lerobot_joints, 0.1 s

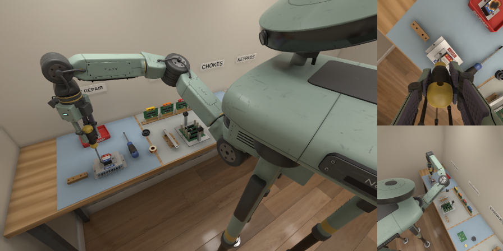R joints 7 116 -83 84 -64 99 47, 638 336 202, 0 0 -100, 55 -83 0, 31. Torso joints 594. Base. Camera 66 419 637, 53 -56 -64, -71 -70 3
{"j1.pos": 7.3, "j2.pos": 116.3, "j3.pos": -82.7, "j4.pos": 84.1, "j5.pos": -64.5, "j6.pos": 99.2, "j7.pos": 47.0, "grip.pos": 25, "t1.pos": 593.6, "forward.pos": 0.0, "left.pos": 0.0, "turn_left.pos": 0.0}

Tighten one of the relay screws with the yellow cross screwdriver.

{"j1.pos": 7.3, "j2.pos": 116.6, "j3.pos": -82.6, "j4.pos": 83.8, "j5.pos": -64.2, "j6.pos": 99.5, "j7.pos": 47.3, "grip.pos": 0, "t1.pos": 593.5, "forward.pos": 0.0, "left.pos": 0.0, "turn_left.pos": 0.0}
